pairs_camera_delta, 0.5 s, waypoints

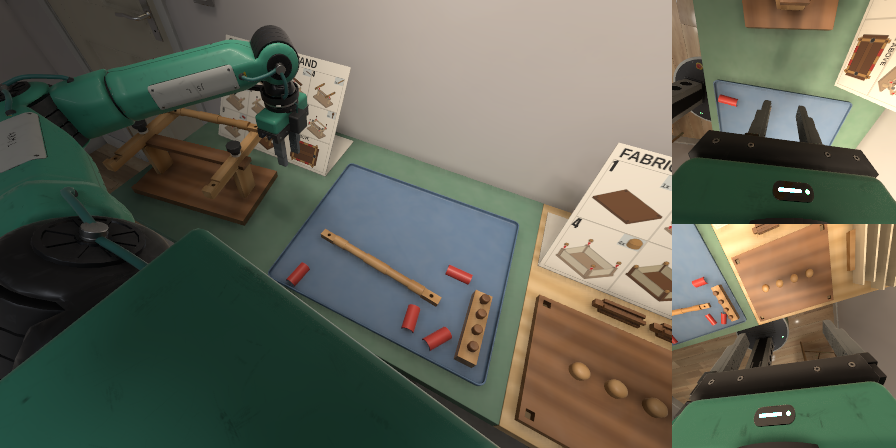R 500 108 246, 0 60 80, 80 47 -36, 110. L -104 -155 672, -1 60 80, 47 -70 53, 38. Base. Head 37 53. Camera 650, 0 -60 -80

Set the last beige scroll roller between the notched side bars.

R: position x=+0 y=+0 z=+0 rotation rx=+0.1 ry=+0.0 rz=+0.0 | L: position x=+140 y=+139 z=-15 rotation rx=-0.3 ry=+3.1 rz=+4.3 grip=-1 | base forward=+0 left=+0 turn_left=+0.0 | head pan=-0.1 tilt=+0.0
